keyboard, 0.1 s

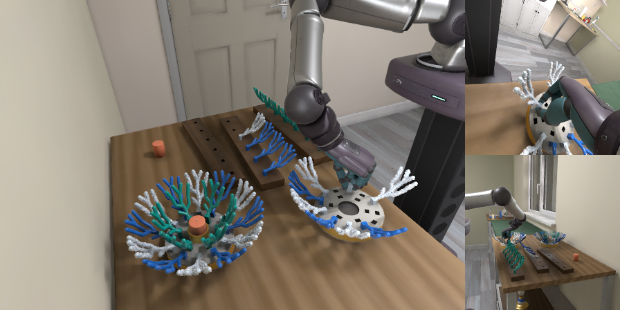R 247 460 524, 5 100 6, 93 -2 -35, 0, tips 15 36 123, 16 56 125, 7 45 63, -10 43 56, -22 42 51. Base. Camera 508, -3 57 82, 100 6 0

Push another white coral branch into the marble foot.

> d1 f3 w1
